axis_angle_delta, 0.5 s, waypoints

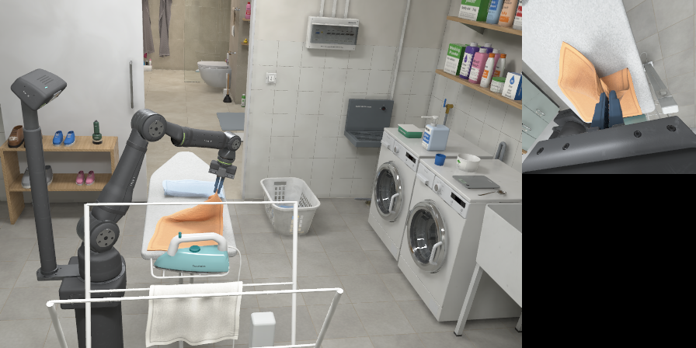R 470 302 1034, -22 -8 -97, 96 -21 -20, 4. Camera 296 -1569 1928, 17 90 -39, 98 -16 7

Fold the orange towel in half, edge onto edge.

position: -1.1 -8.4 -0.1; rotation: 0.56 -0.05 0.82 34.1; gripper: 0.2
